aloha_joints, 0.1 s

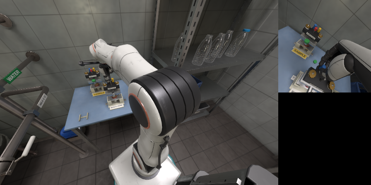R joints 8 -6 107 -26 51 8, 599 -87 1033, -1 0 -100, 92 -38 -1, 6, tips 22 51 177, 34 78 178, 8 79 178, -14 61 79, -31 59 72. Torso joints 391. Base. Camera 3 103 1461, 54 -46 -70, -65 -76 0
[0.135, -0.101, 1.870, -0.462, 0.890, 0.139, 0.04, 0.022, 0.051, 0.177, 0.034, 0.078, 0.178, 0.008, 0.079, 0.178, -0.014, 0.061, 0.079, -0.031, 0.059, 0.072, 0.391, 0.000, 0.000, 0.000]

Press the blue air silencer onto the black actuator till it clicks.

[0.135, -0.100, 1.867, -0.462, 0.889, 0.139, 0.05, 0.022, 0.050, 0.177, 0.034, 0.079, 0.178, 0.008, 0.080, 0.178, -0.015, 0.062, 0.079, -0.030, 0.059, 0.072, 0.391, 0.000, 0.000, 0.000]
